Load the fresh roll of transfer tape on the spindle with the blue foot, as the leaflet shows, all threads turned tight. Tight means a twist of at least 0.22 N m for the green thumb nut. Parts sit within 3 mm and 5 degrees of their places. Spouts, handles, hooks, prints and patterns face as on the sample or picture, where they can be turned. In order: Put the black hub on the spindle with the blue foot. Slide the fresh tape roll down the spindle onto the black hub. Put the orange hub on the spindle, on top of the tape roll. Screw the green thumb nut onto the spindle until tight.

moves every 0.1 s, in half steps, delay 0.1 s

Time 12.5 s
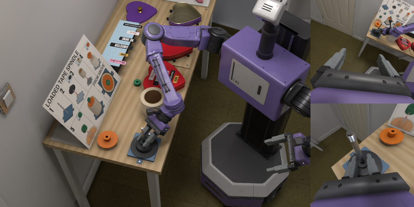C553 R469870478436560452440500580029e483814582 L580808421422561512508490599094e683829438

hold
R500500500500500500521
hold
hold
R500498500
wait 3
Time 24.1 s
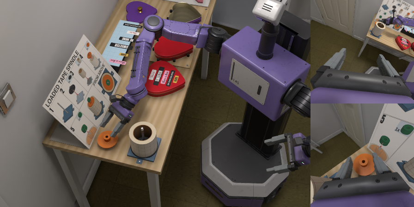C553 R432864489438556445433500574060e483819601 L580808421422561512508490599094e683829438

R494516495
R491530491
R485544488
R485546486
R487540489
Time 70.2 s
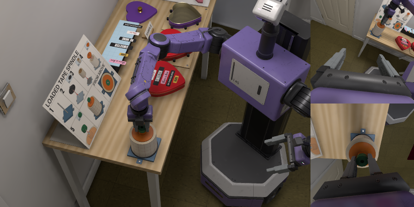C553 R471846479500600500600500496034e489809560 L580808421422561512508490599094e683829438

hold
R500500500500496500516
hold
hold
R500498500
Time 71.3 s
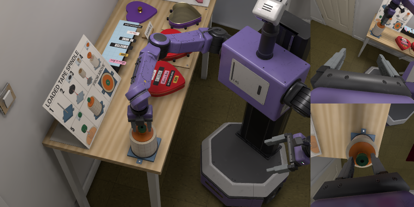C553 R471845479500600500600500498070e490807559 L580808421422561512508490599094e683829438

R499412532
R497422566
R496446598
R493472612
R493486610
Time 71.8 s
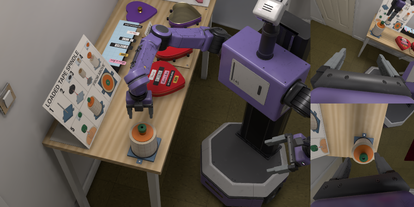C553 R471830490500600500600500499070e489800571 L581808421422561513508490599094e683829438

R495492592
R499494570
R500496544
hold
hold
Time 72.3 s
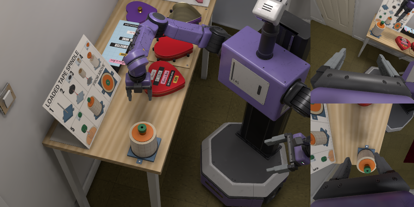C553 R470828506500600499600500499070e487801585 L580808421422561513508490599094e683829438

hold
hold
hold
hold
hold
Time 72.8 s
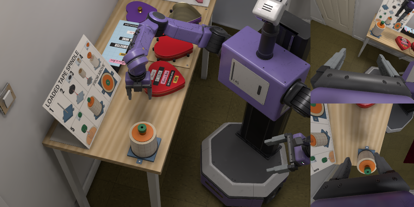C553 R470828507500600500600500499070e487800585 L580808421422561512508490599094e683829438

hold
hold
hold
hold
hold
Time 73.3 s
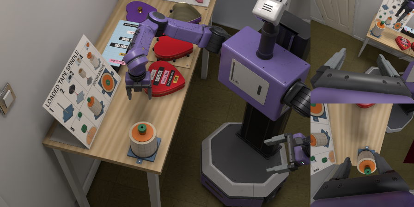C553 R470829507500600500600500499070e487800585 L580808421422561512508490599094e683829438

done
